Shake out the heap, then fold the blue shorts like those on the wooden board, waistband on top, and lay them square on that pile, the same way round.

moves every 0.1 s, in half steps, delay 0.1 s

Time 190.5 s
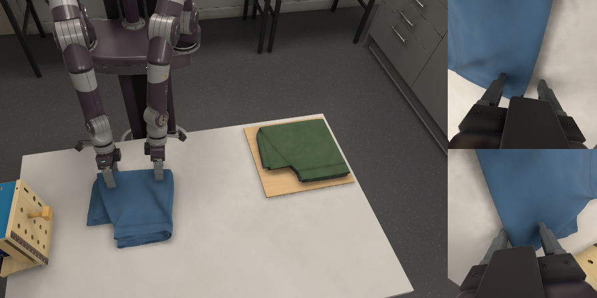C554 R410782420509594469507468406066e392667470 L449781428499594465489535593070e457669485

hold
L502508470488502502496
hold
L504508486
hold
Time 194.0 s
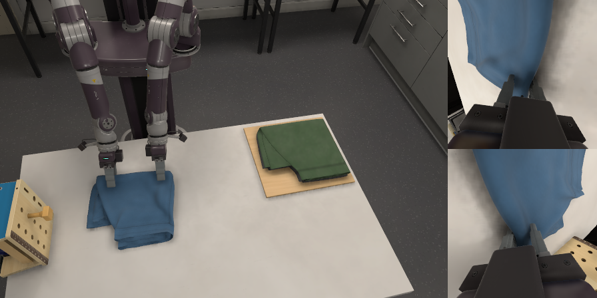C554 R410782415505583445508445417029e391675481 L451781422506581441491559580030e456674488

R503498494484498498496e504506503 L501500496486500498496e495506493
R503496496484500498500 L501500494486500498500
R503496496484500498496 L501498494486500498496
R500496498484500498500 L501496496486500498500
R501494496484500498496 L501494496488500498496
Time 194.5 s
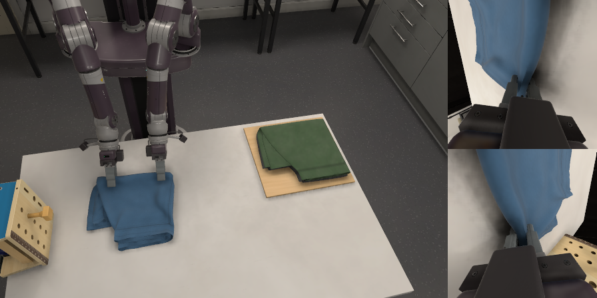C554 R410781414507574434507433426021e392677482 L451780421508573432492569572023e454676488

R500494498488500498500 L500494498492500499500e495502493
R500494500494500499496 L500492500496500499496e495494489
R500492500e500502498 Le497492490
R500494500498500500496 L500496500500500500496
R500496502
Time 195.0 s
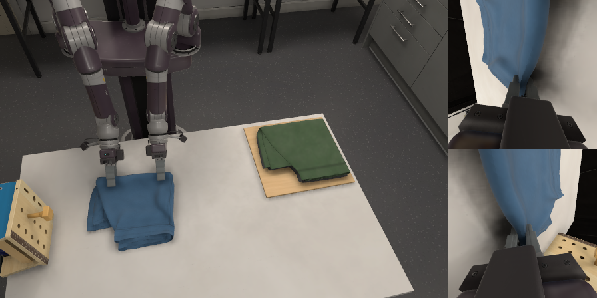C554 R410780413507570429506429430017e392677482 L451779420508570429492571570014e454675486

Re508492487 L500498502500500500496e500500502
R500498502500500500505
L500498502498500500497
L500498502
L500498502500500500497
